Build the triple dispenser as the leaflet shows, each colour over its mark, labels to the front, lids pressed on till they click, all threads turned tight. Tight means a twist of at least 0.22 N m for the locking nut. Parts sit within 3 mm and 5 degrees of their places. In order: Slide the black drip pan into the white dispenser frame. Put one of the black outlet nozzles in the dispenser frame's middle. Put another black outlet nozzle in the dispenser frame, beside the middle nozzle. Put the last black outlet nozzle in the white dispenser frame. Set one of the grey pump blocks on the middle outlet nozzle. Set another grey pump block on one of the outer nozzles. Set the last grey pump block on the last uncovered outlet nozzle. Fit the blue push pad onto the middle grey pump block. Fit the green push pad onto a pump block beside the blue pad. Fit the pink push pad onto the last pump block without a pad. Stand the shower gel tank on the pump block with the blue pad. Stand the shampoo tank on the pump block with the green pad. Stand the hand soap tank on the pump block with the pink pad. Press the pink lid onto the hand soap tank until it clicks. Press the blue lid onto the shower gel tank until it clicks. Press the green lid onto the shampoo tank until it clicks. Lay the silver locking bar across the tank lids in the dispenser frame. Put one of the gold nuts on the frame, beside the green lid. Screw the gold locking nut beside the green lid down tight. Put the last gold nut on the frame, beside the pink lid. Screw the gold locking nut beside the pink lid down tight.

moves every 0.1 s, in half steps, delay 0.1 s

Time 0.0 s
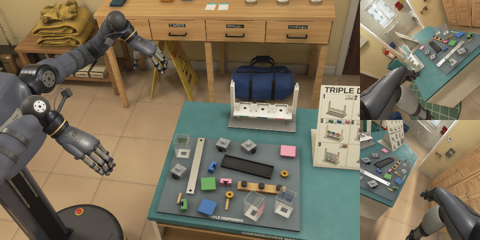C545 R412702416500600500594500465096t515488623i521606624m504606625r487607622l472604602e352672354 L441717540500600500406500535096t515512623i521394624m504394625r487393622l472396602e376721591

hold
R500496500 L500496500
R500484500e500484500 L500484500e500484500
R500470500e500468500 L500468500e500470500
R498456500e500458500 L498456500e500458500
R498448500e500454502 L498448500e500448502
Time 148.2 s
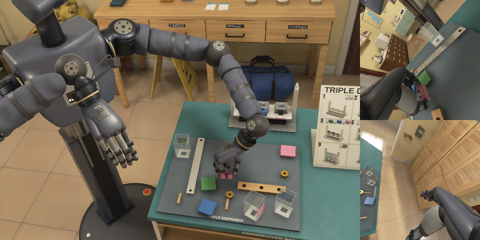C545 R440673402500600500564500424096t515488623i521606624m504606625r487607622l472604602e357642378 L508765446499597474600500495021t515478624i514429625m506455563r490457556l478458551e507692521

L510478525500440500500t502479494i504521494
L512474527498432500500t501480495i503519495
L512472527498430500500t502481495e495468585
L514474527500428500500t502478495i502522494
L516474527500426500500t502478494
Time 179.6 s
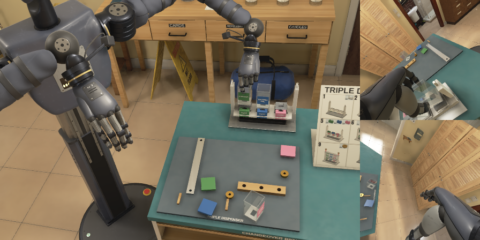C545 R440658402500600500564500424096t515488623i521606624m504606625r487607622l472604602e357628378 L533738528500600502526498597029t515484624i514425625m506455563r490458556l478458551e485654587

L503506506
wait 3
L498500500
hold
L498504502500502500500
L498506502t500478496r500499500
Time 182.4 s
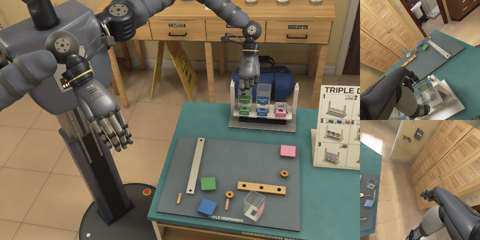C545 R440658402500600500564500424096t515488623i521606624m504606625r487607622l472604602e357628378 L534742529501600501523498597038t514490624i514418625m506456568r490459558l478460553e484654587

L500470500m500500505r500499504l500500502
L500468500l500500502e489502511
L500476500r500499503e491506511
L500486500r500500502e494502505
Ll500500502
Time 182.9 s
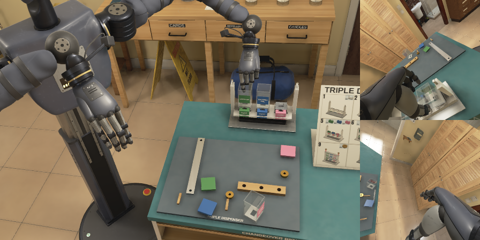C545 R440658402500600500565500424096t515488623i521606624m504606625r487607622l472604602e357628378 L534735529501600501522498597038t515490624i514417625m506456574r490458564l478460557e482654590

Lr500501501
Lr500501501
hold
R500502500 L500498500r500501501l501501501
R500508500e500510500 Le498508502
R500518500e500520500 L500498500e494516505
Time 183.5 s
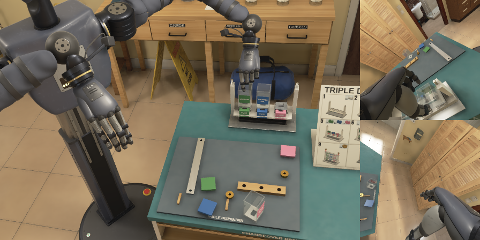C545 R440658402500600500564500424096t515488623i521606624m504606625r487607622l472604602e357627378 L534735529501600501522498597038t515490624i514417625m506456574r490460566l478461560e482654590

R500524500e500526500 Le491524507
R500530500e500530500 Le491530507
R498534500e500536500 Le491534507
R498536500e500538500 L498498500e491534507
R498534500e500536500 Le493534507
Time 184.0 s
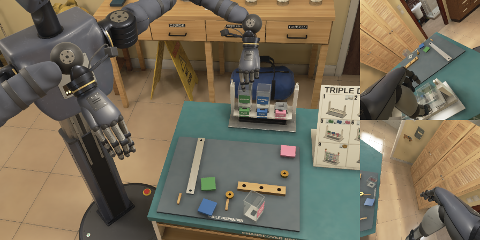C545 R440666402500600500564500424096t515488623i521606624m504606625r487607622l472604602e358635378 L534735529501600501522498597038t515490624i514417625m506456574r490460566l479461560e480661591

R500530500e500530500 Le494530505
R500524500e500524500 L500502500e496524502
R500516500e500516500 Le498516500
R500508500
hold
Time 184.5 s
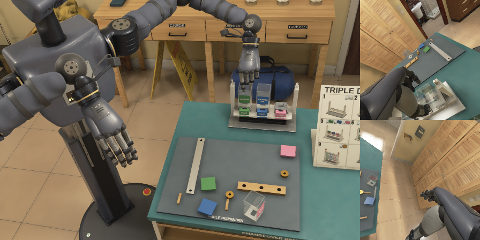C545 R440673402500600500564500424096t515488623i521606624m504606625r487607622l472604602e358642378 L534735529501600501522498597038t515490624i514417625m506456574r490460566l479461560e478668593

hold
hold
L499498490500498500500t500502500i500497500
L498494476500496500500
L496490454500492498500
L496486434500488498500
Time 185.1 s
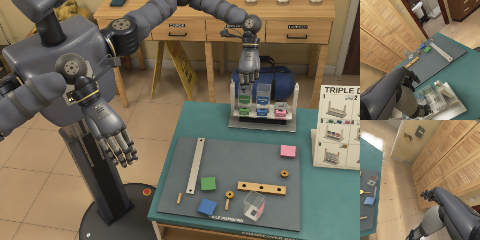C545 R440673402500600500565500424096t515488623i521606624m504606625r487607622l472604602e358642378 L533734527501600501521498598040t514491624i514415625m506456574r490460566l479461560e479668592

L494482410500484496500
L495478392499480494500
L494478382499478494500
L494480380499478494500
L493484378499476494500
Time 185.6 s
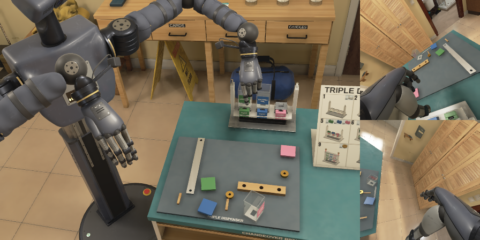C545 R440673402500600500564500424096t515488623i521606624m504606625r487607622l472604602e358642378 L532729502504600502506498600041t514492624i514415625m506456574r490460566l479461560e486668586

L493488378497474494500
L491494376497472494500
L491500376499470494500
L493510378501468492500
L496522382501466492500
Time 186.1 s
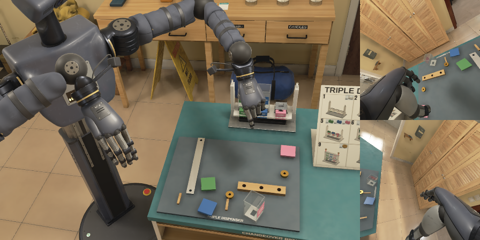C545 R440673402500600500564500424096t515488623i521606624m504606625r487607622l472604602e358642378 L530727470508600503481498598041t514492624i514415625m506456574r490460566l479461560e500673568

L496536386501462492500e540522388
L494548390503460490500e533520377
L497556392505458490500e523530368
L497564394505456490500e510538359
L495568398505456490500
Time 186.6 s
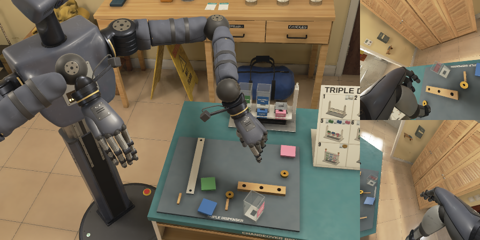C545 R440673402500600500564500424096t515488623i521606624m504606625r487607622l472604602e358643378 L529737439514599510449499586041t514492624i514415625m506456574r490460566l479461560e510679536

L496564404505460492500
L497556420505466494500
L499544440505472494500
L501532464504482496500
L502518482502490496500
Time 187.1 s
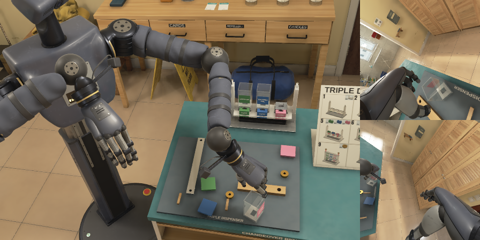C545 R440673402500600500564500424096t515488623i521606624m504606625r487607622l472604602e358643378 L527752415515597519424499565041t514492624i514415625m506456574r490460566l479461560e505689503

L501510494502494498500
L500504500
hold
hold
L500506500
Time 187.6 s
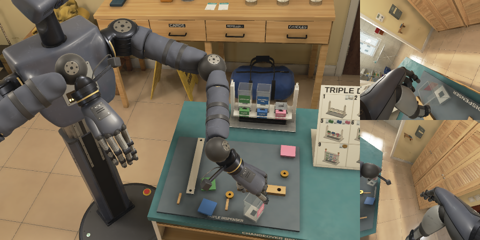C545 R440673402500600500565500424096t515488623i521606624m504606625r487607622l472604602e358643378 L528755413515597521420500561041t514492624i514415625m506456574r490460566l479461560e502691498

L502514502
L502526502500502500500
L500532500
L500528500
L500518500
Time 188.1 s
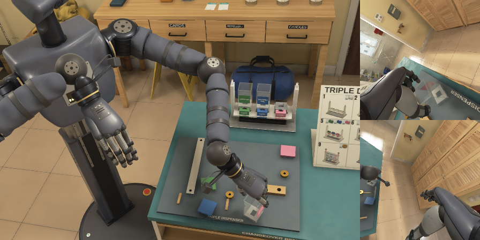C545 R440673402500600500564500424096t515488623i521606624m504606625r487607622l472604602e358643378 L528760413515597521421499561041t514492624i514415625m506456574r490460566l479461560e502693497

L500508502500500498500
L500502502
hold
Lt501496500i501504500
L500500500t501494500i501508500
Lt501494500i501506500l500500499
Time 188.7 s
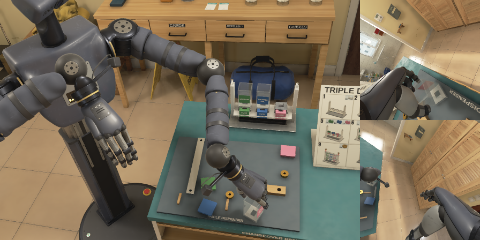C545 R440673402500600500564500424096t515488623i521606624m504606625r487607622l472604602e358643378 L528762413516597521421500561039t515490624i515416625m506456574r490460566l479461560e501694497

Lt500498500
Lt500497500i500505500
hold
Lt500496500l500500501
Lt500496500i500504500
Lt501487498i501512498m500500498r500499498l500499498
Lt501479496i502520496m500500497r500500497l501500497
Lt501478496i502521495m500500497l501499497
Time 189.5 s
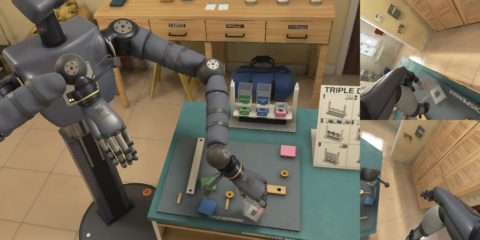C545 R440673402500600500564500424096t515488623i521606624m504606625r487607622l472604602e358643378 L528762413516597521421500561030t515485624i515424626m506456574r490460566l478461559e501694497

L500494500t501477496i502523495m500500497r500500497l501499497
L500488500m500500497r500500497
L500478500m500500497l500500498e504486502
L500470500t501479496i503521495m500500497r500500497l500500498e506480501
L500466500t501481496i503519496m500500497l500500498
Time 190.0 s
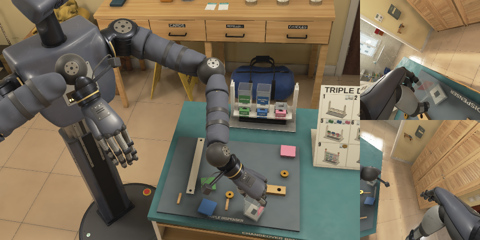C545 R440673402500600500565500424096t515488623i521606624m504606625r487607622l472604602e358643378 L528760413516597521421500561028t515484624i514425625m506456568r490460561l479460555e502693497

L498466500t501484497i503517497m500500497r500499497l500499498
L498472500i502516497m500500497l500499498
L500482500r500499498
Lt500482497i501518496m500499498
L500496500t501481497i502519496r500499499l500499499
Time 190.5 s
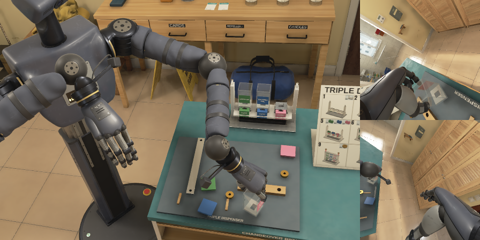C545 R440673402500600500564500424096t515488623i521606624m504606625r487607622l472604602e358643378 L528753413516597520421500561029t515484624i516424625m506456564r490459557l478459552e503689498

Li502519496
Lr499499499
L500498502
L503492506
L505482512500502500500
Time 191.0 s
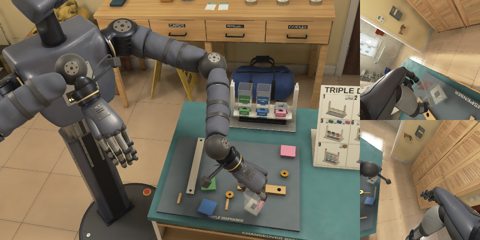C545 R440673402500600500564500424096t515488623i521606624m504606625r487607622l472604602e358642378 L528752413516597521421500561029t515484624i516425625m506455563r490458556l478458551e503689498

L508466525500508500500
L514450541500512500500t501482497i501518496r500499500
L523432560500518502500
L529420576500522502500e526452594
L533412585500524500500
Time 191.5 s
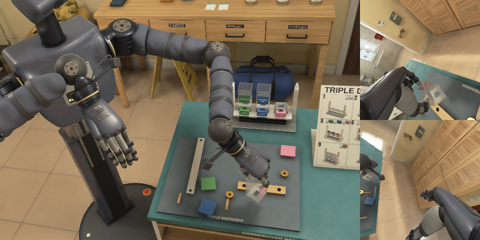C545 R440673402500600500564500424096t515488623i521606624m504606625r487607622l472604602e358643378 L531742422518597519427500568029t515484624i515425625m506455563r490457556l478458551e508684510

L534410589500526500500t501483497i502517497
L534408589500526502500
L534410589500526502500
L534410589500526500500t501484497i503516497
L536414591500526500500
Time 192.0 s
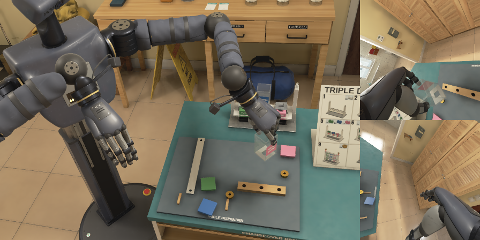C545 R440673402500600500564500424096t515488623i521606624m504606625r487607622l472604602e358643378 L541718445522597514445500583029t515484624i514424625m506455563r490457556l478458551e510673539

L536428595500530502500t501485498
L537446599500532502500t501483497i502518496e469484583
L537472605500534500500t501481497i501519496
L540498609502536500500t501480496i501520495
L540524613502536500500t502479496
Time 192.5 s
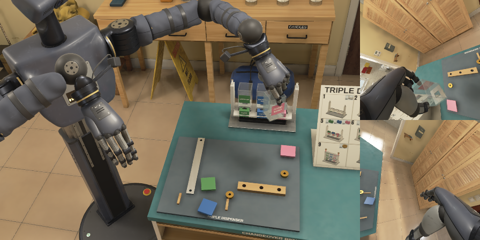C545 R440673402500600500565500424096t515488623i521606624m504606625r487607622l472604602e358642378 L551701471525597507470501595029t515484624i516425625m506455563r490457556l478458551e503669562

L540538615500534500500
L540546617500534500500t501480496i503519496
L538548615500532500500
L536548609500530500500t501481497i503518497
L533550602502530500500
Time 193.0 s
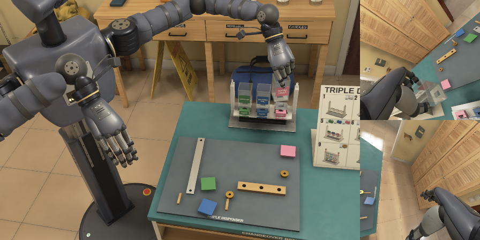C545 R440673402500600500565500424096t515488623i521606624m504606625r487607622l472604602e358643378 L562711501526597499501501600029t515484624i515425625m506455563r490457556l478458551e494670577

L529556584502524500500
L521562560500518500500
L513568537500512500500
L506568520t501483497i501518496
L501560508502502500500i501517496
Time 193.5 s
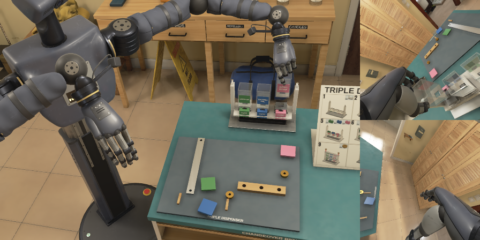C545 R440673402500600500564500424096t515488623i521606624m504606625r487607622l472604602e358642378 L569727521525597494520501598029t515484624i516424626m506455563r490457556l478458551e494671577

L498550502t501484498
L500534500i502516497
L500520500t501483497
Lt501481497i502517497
L498502500
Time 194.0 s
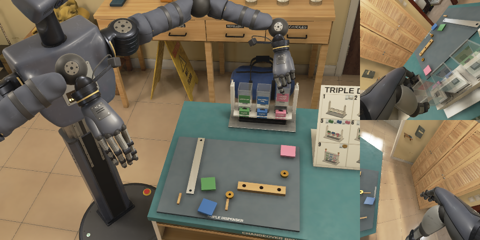C545 R440673402500600500564500424096t515488623i521606624m504606625r487607622l472604602e358642378 L569739522525597494521500598029t515484625i515425625m506455563r490457556l478458551e495672575

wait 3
Lt501483497
L500498498
L500496498t501484497i502516497
hold
hold
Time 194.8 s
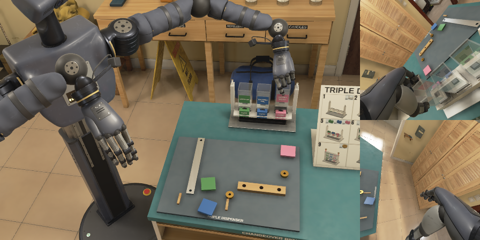C545 R440673402500600500564500424096t515488623i521606624m504606625r487607622l472604602e358642378 L569739522525597495521500598029t515484624i516424626m506455563r490457556l478458551e495672575

Lt501483497i501517496
Lt501482497i501519496
L498500500t501481497
L498504500498500500500
L498506500
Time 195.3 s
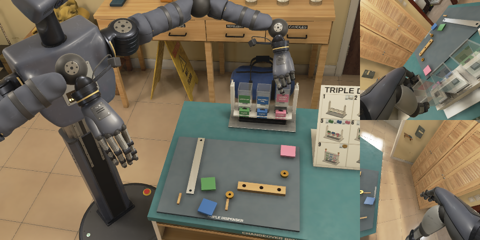C545 R440673402500600500564500424096t515488623i521606624m504606625r487607622l472604602e358642378 L569739522525597494521500598029t515484624i515425625m506455563r490457556l478458551e495672575

L498508498t501482497i502517497
L500508498
L500508500t501483497i502516497
L500508500
L498508500t501484498
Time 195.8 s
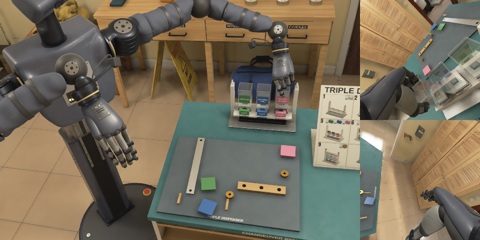C545 R440673402500600500564500424096t515488623i521606624m504606625r487607622l472604602e358642378 L569741522525597494521501598029t515484624i515425625m506455563r490457556l478458551e495673575

L498508500
L498508500
L500506500
hold
hold
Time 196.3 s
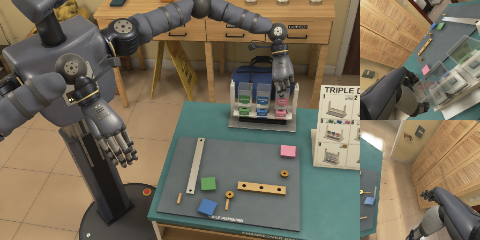C545 R440673402500600500564500424096t515488623i521606624m504606625r487607622l472604602e358642378 L569743522525597494521501598029t515484625i515425625m506455563r490457556l478458551e496673574

hold
Lt501488498i502512498
L500500500t500496500i500504500
Lt500501500i500499500
L500498500t500502500i500498500
Lt500503500i500497500
L500496500t500504500i500496500
L500488500t500504500i500495500m500501505r500502503l501502502
L500478500m500502507r500503504l500501503
L500466500t500501500m500502508r500502506l501502506
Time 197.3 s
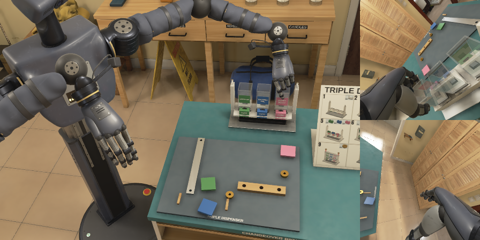C545 R440673402500600500564500424096t515488623i521606624m504606625r487607622l472604602e358642378 L569742522525597494521501598037t514489625i515419626m506456564r490458557l478458551e495673575

L500456500t501500500m500500506l500501503
L498462500m500499504
L500474500m500499503r500500502l500500502
L500488500r500500502
L500496500
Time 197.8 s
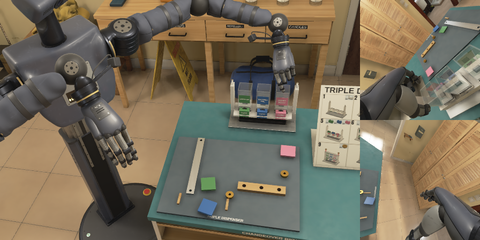C545 R440673402500600500564500424096t515488623i521606624m504606625r487607622l472604602e358642378 L569733522525597494521501598038t515490625i515417626m506456573r490460563l478460556e494671576

Lr500500502l501500502
Lr500500502
hold
Lt500502500i501497500m500500504
Lt500509501i503489501m499495523
Lt500517500i505483500m498472544
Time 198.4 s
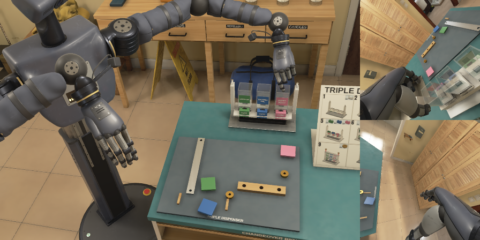C545 R440673402500600500564500424096t515488623i521606624m504606625r487607622l472604602e358642378 L569732522525597494521501598040t515491625i515415626m506457576r490460566l479460559e494671576

Lt500519498i506484499m499448544
Lt500514498i506489498m500448528
Li504493498m503462508l500501500
Li502496499m502482501
hold
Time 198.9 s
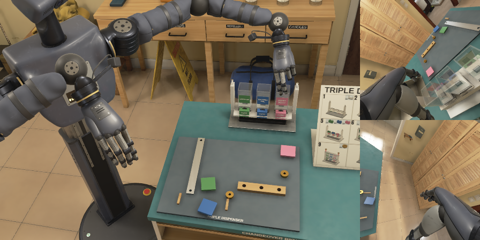C545 R440673402500600500564500424096t515488623i521606624m504606625r487607622l472604602e358642378 L569733522525597494521501598096t515512623i523395624m506399626r490460566l479461559e494671576

L500498498t500497501i500508501m500505500
L499498488t500488501i500512501m500511499
L496498474t500484502i500513501m500511500
L494496452t500487500i500512500m500512500
L492496430t500491499i500505500m500505500
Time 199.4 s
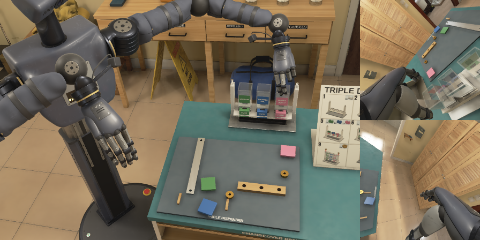C545 R440673402500600500564500424096t515488623i521606624m504606625r487607622l472604602e358642378 L568732518525597494521501598078t515499625i523407625m506406625r490460566l479461559e495672576

L492498404500500502500t500497500i500504500m500505500
L493504390t500497500e532506453
L494520390502502502500t500491500i500505500m500505500r500500499l500499499e535504443
L498542404502502502500t500497500i500501500m500501500r501500500l501500500e533514437
L503570423t500489500i500505500m500506500r500500498l500500499e529526437
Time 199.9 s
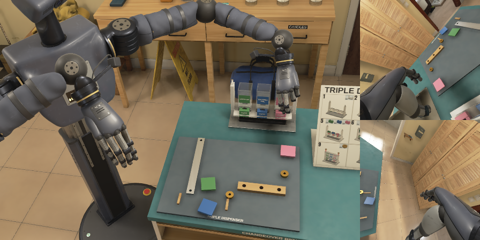C545 R440673402500600500564500424096t515488623i521606624m504606625r487607622l472604602e358642378 L566735492523597495522500598061t515490624i523414625m506413625r490460566l478461559e501673565

L505592441500500502500t500504500i500499500m500501500r500500501l500500501
L506606455t500504500
L505610465500500502500m500498500r500500501
L504596476
L502574482
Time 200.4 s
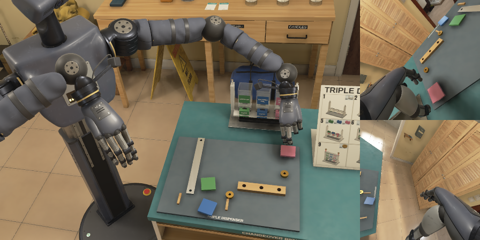C545 R440673402500600500564500424096t515488623i521606624m504606625r487607622l472604602e358643378 L568761478520598495522500598062t515492624i523414625m506415625r490460566l478461560e507684548

L501548490
L499528494
L500510498
L500502500500502500500
hold
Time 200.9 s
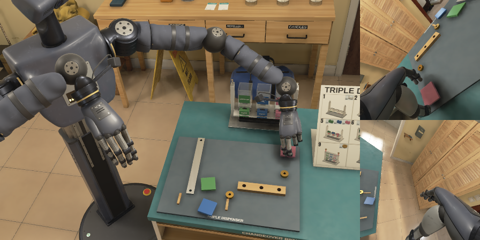C545 R440673402500600500565500424096t515488623i521606624m504606625r487607622l472604602e358643378 L568770476521598495522500597063t515492624i523414625m506414625r490460566l478461560e507691541

hold
L498506500
L498514500
L500524500
L500532500
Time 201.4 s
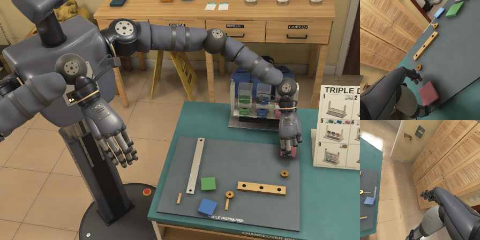C545 R440673402500600500564500424096t515488623i521606624m504606625r487607622l472604602e358643378 L568772476520598495523500597063t515492624i523414625m506414625r490460566l478461560e507692540

L500528500502500500500e498510482
L500518500
L500508500500500500500
hold
hold
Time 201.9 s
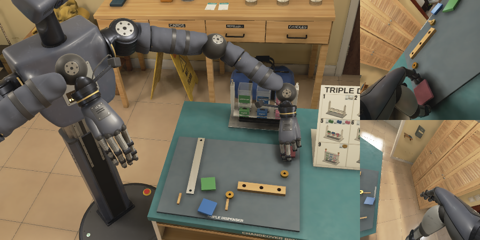C545 R440673402500600500564500424096t515488623i521606624m504606625r487607622l472604602e358643378 L568778476520598495523500597063t515492624i523414625m506414625r490460566l478461560e506695536

Lt500496500i500504500m500504500
Lt500488500i500512500m500512500
Lt500488500m500512500
Lt500489500i500511500m500510500
Lt501492499i500502500m500503499r500500499l501500499
Lt502477495i499508498m500508497r500500497l501500497
